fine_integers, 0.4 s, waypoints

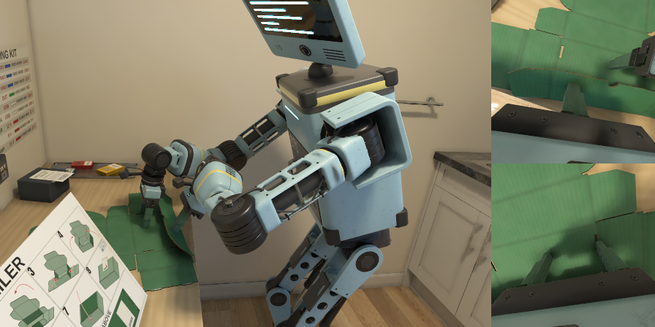R 568 -15 16, 17 4 -98, 26 -97 0, 84. L 461 90 44, 50 13 -86, 26 -97 1, 0. Base. Camera 398 982 599, -13 -93 -36, -99 10 9
56817,-1524,1624,-30811,-4042,-2802,8403,46106,9015,4411,-29415,-3929,-8233,0,0,0,0

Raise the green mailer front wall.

56754,-1576,-72,-30868,-4145,-2565,8437,39538,8371,6603,-29954,-4106,-6535,0,43,-3,-2
